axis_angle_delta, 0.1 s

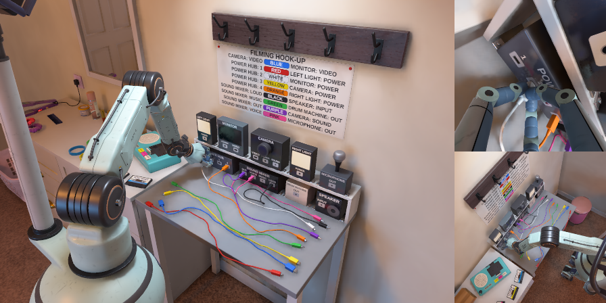R 647 259 51, 75 0 -66, 32 -87 36, 3, tips 0 -12 146, 0 0 139, -12 9 147. Base. Camera -289 -666 863, 65 56 -51, 64 -77 -4

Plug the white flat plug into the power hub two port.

position: 0.4 0.0 -0.1; rotation: 0.17 -0.99 0.01 0.2; gripper: 0.7; thumb: 0.0 2.0 -1.2; index: -0.9 -0.5 -0.7; middle: 2.3 -2.0 -1.8
